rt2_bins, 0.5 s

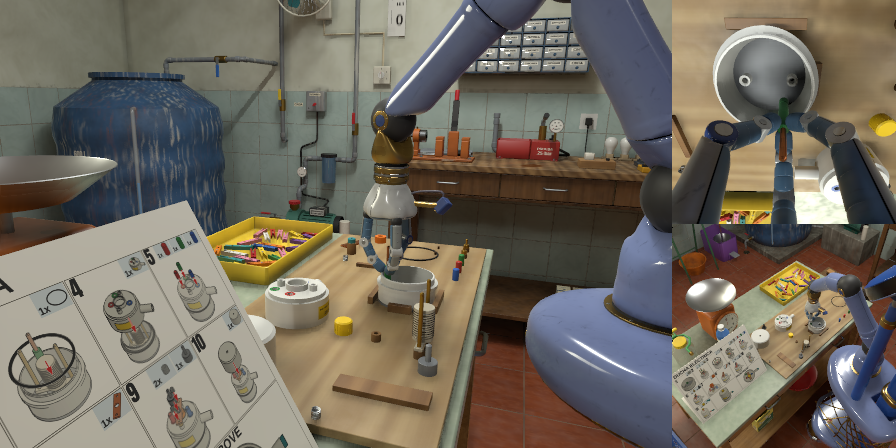R 471 84 83, 1 -1 -100, 19 98 -1, 6, tips 0 -12 146, 10 5 146, -10 5 146. Base. Camera 18 804 371, 60 -76 -25, -78 -62 1

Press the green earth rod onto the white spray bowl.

0 128 127 118 128 128 128 250 128 133 125 123 125 124 133 125 124 128 128 128
